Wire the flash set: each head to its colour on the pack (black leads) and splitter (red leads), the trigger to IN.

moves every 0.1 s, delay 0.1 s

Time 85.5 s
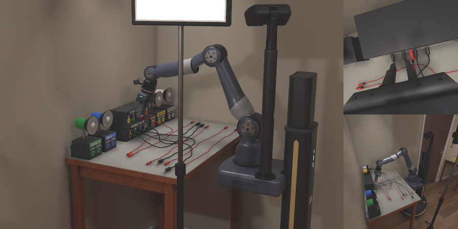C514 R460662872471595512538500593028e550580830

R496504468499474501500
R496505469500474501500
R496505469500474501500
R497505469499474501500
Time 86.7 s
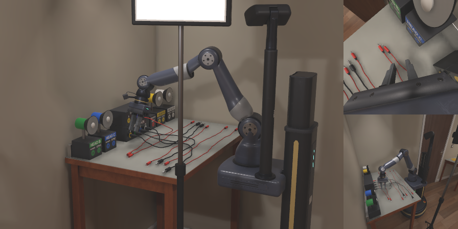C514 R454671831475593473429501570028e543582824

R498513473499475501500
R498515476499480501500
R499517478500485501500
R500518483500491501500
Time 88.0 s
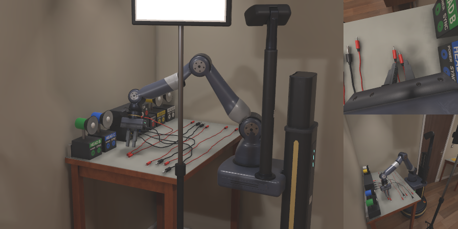C514 R452685814488593465406500534019e532590821

R500514501
R500511501
R501507500
R500504499
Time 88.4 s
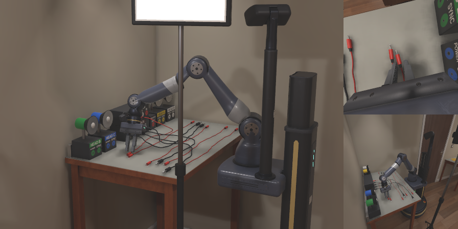C514 R451691814487593465406500535019e530592821

R498501498
R498500498
R499500498500501500481
hold
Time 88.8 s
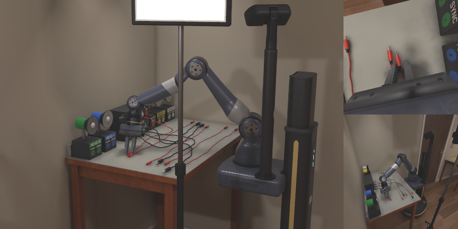C514 R450692813487593465406500535019e529593821

hold
hold
R501499500
R501494500
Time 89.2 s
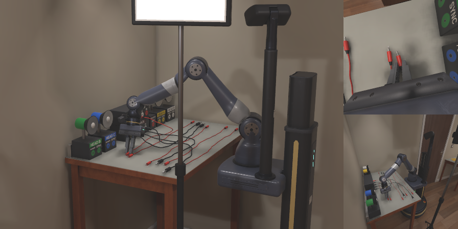C514 R450692813487593465407500536011e528593821

R501488500
R500485501500505501500
R500484501500511501500
R500485502500519500500
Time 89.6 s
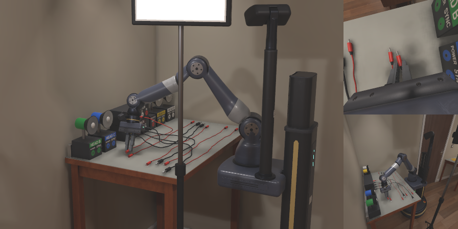C514 R449689813486593466408500538010e530591821

R500485503500524500500
R499485503500527500500
R500485503500528500500
R500486504500528500500
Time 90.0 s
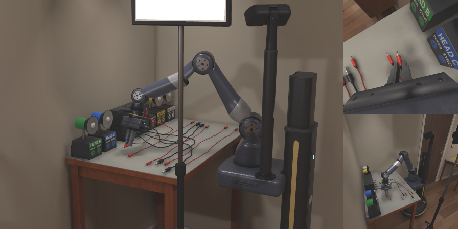C514 R449682814475593473426500567010e537586819

R500485505500528500500
R501486507499528500500
R501487509500528500500
R502491512500528500500
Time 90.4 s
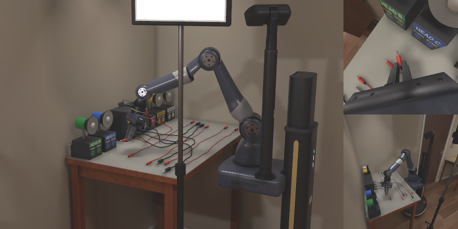C514 R449676816466593485461500592010e543581816

R503496514500529501500
R502502515500529500500
R500507513500528500500
R499510510500528500500
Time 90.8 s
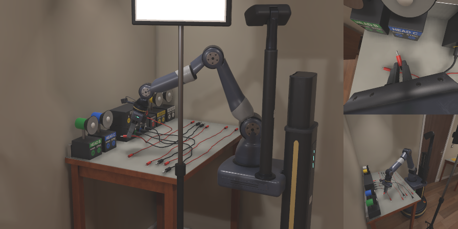C514 R449675822463593501503500600010e545580814

R499512508500527500500
R497512506500520500500
R497512504499513500500
R496511504499507501500
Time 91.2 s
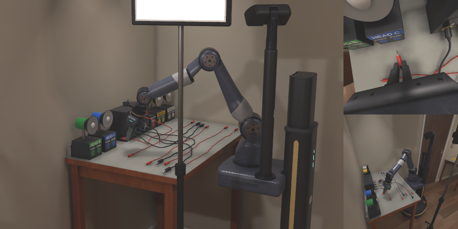C514 R448680826466593515540499592010e541582813

R495511504
R493510505
R492508505500500500500
R491505505
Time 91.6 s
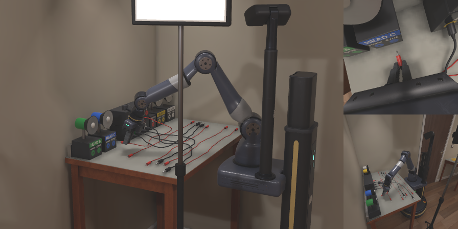C514 R445685827466593517545500589010e537585813

R491502505
R494500504
hold
hold
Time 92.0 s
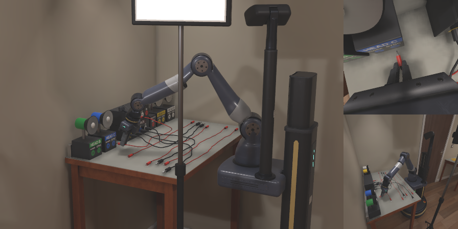C514 R442687829467593517545500589010e533588814

hold
R499500501
R496501502
R496500502
R497499502
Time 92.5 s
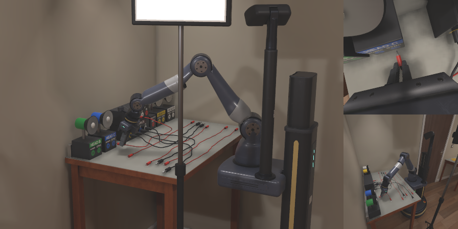C514 R441687829467593517545500589010e533589814

R497499503
R495499504
R493499504
R491499506
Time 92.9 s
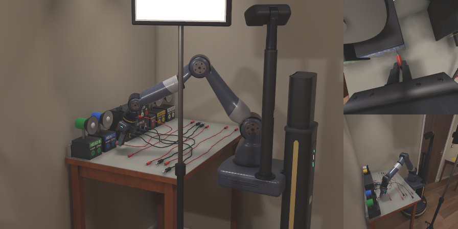C514 R438687831467593517545500589011e531590815

R489499507
R488499508
R489499507
R493499505
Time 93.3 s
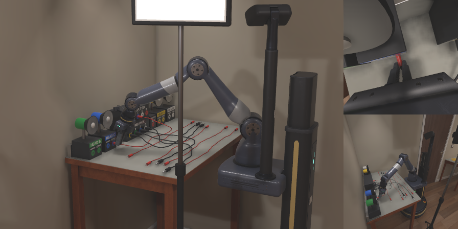C514 R436687832469594516545500589010e529593816

R497499503
R502499500
R503499500
hold
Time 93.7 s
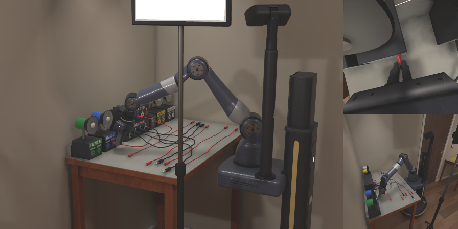C514 R436687832467593516545500589011e529592816

hold
R501499500500500500500
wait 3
R502499500500500500510
R502499500500500500507
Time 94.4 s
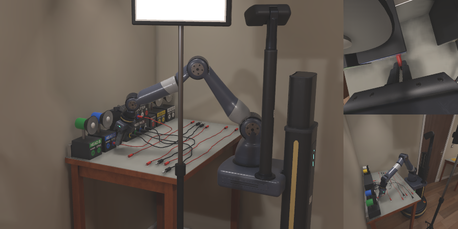C514 R436687832467593517545500589011e529592815

hold
hold
R501497500500500500508
R502491499
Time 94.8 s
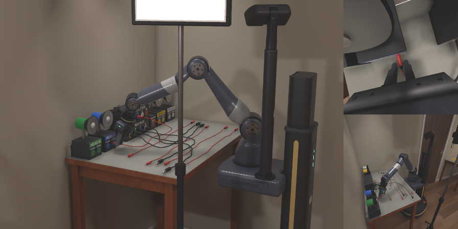C514 R436687832467593517545500589021e530592815

R503487498
R504485498
R505486497500499500500
R506487495500496500500
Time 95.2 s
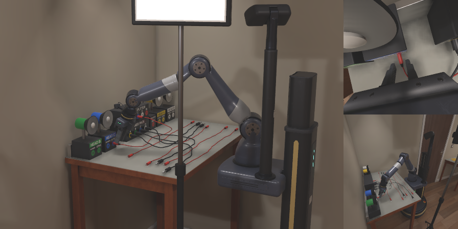C514 R437683831467593517545500589029e532590815

R506487494500490500500
R507489492501482499500
R508491491501477499500
R509492489500475499500
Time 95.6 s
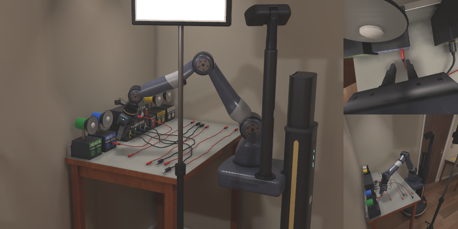C514 R439678828465593512530499595029e536586815

R510493488500474499500
R509495487500473499500
R510497487501473499500
R510498488501474499500
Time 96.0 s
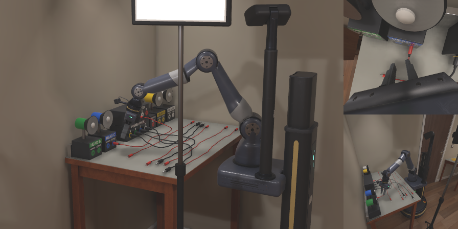C514 R442675822465594498491499600029e540583816

R511499487500473499500
R511501487500473498500
R511502487501473498500
R511503488501473499500
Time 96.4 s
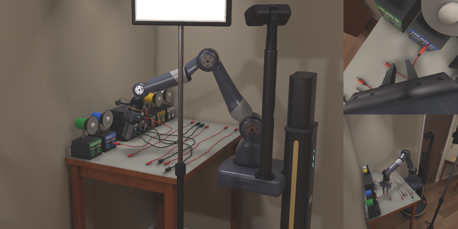C514 R447675817470594485452499588029e541583816

R510505488500473499500
R510507489500474499500
R509508491500477499500
R508510493500482499500
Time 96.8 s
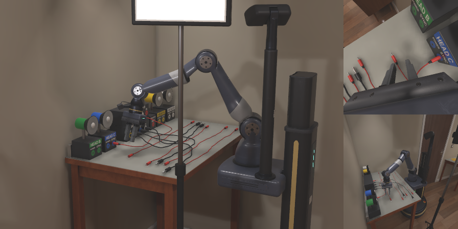C514 R451677811480595476421499562029e539584816

R506512495500488499500
R503513498
R502511499500499500500
R502505500
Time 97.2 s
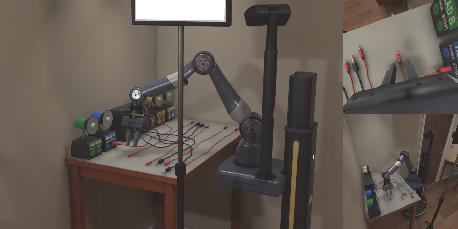C514 R453683809486595472411501546029e536587817

hold
R501499501
hold
hold
R499503494500500501491
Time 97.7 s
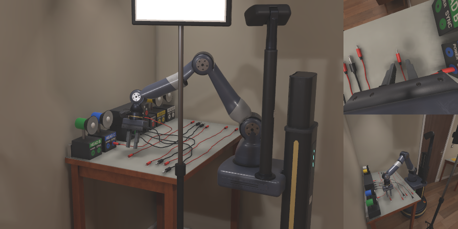C514 R453684809486595472411500546029e535587817

R498507488
R499513489
R500516494
R500514498
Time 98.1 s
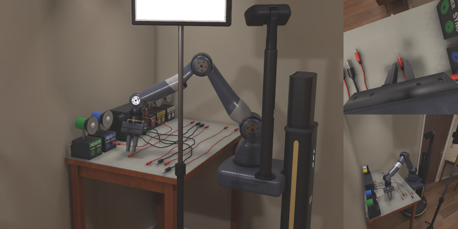C514 R452689805486595472411500546020e534588815

R501510499
R501505500
R501501501501500500481
R501500501
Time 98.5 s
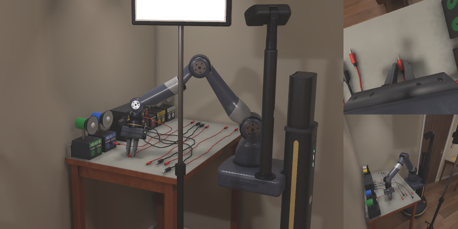C514 R452693804486595472411500546020e531590815

hold
hold
R501498500
R501491501500501500500
R501481502500502500500
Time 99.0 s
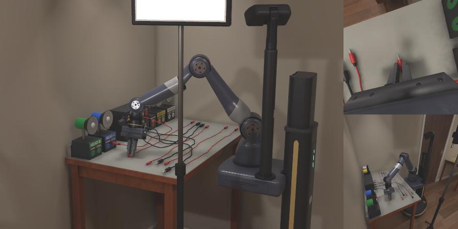C514 R452693804486595473411500546010e532590815

R502469505500507500500
R504460511499514500500
R508454522499521501500
R512452532500526500500
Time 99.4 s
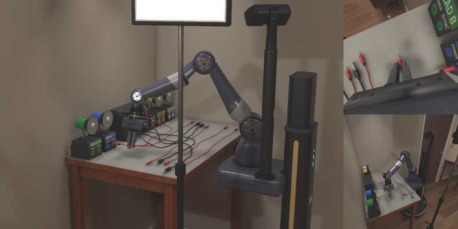C514 R453680807483595475417500556010e538585815

R515458543500527500500
R518467552500528500500
R521477558500528500500
R521483560500528500500
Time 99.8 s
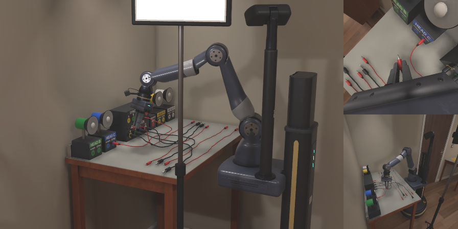C514 R458664822474595482442500581010e552576818

R521490560500528500500
R522495561500528500500
R523497564501528500500
R522498563501528499500
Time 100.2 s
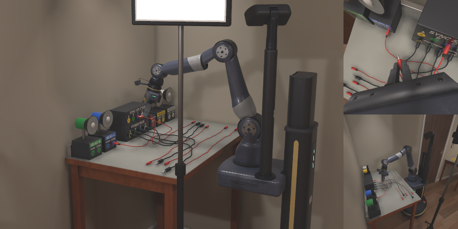C514 R468657852469595495487500599010e561573823

R522499562500528499500
R521502562500527500500
R519505562501523500500
R515509557501518500500
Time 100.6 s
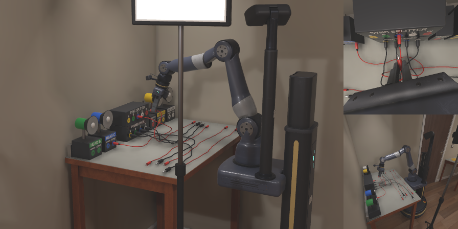C514 R478657879470595508529501596010e562574830

R503518541500511500500
R491523524
R485518513
R486509508501500500500
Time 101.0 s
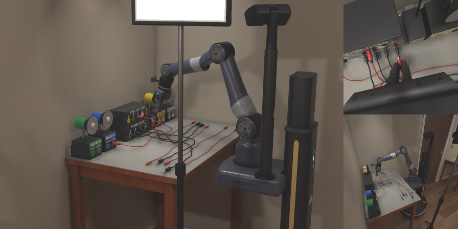C514 R480664898472595513545500589010e557579839

R491502503
hold
hold
R501499500
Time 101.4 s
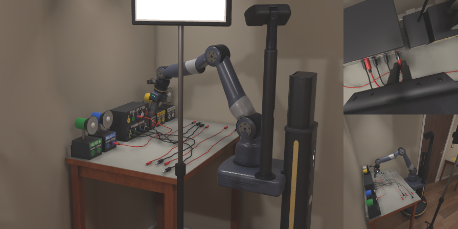C514 R475667900472595514545500589010e553581841

hold
R499500501
R497500501
R495500502
